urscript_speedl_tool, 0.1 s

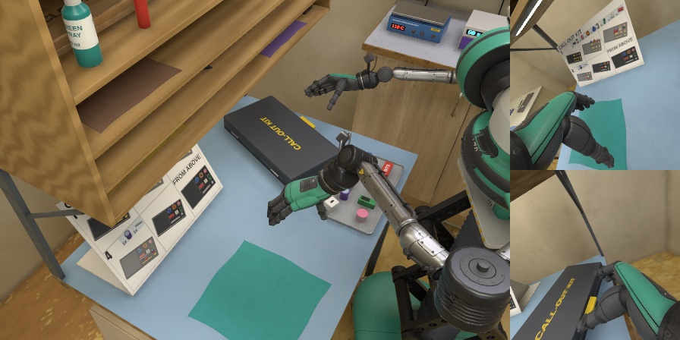R 213 909 1231, -70 49 -52, -59 0 81, 94, tips 15 -6 125, 21 102 126, 4 104 126, -12 103 122, -28 102 104. L 100 825 670, 0 100 0, 100 0 -8, 96, tips 15 12 123, 21 -106 124, 4 -106 125, -13 -107 122, -28 -104 102. Base. Camera 1846, 0 71 70, 100 0 0

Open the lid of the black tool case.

speedl(in_tool([-0.101, 0.000, 0.086, 0.00, 0.00, 0.00]), a=5) # right
rq_move(26) # right
set_thumb([0.000, 0.000, 0.000]) # right
set_index([-0.001, -0.012, -0.002]) # right
set_middle([0.000, 0.000, 0.000]) # right
set_ring([0.000, 0.000, 0.000]) # right
set_little([0.000, 0.000, 0.000]) # right
speedl(in_tool([0.000, 0.000, 0.000, 0.00, 0.00, 0.00]), a=5) # left
rq_move(0) # left
set_thumb([0.000, 0.000, 0.000]) # left
set_index([0.000, 0.000, 0.000]) # left
set_middle([0.000, 0.000, 0.000]) # left
set_ring([0.000, 0.000, 0.000]) # left
set_little([0.000, 0.000, 0.000]) # left
set_base([0.000, 0.000, 0.00])
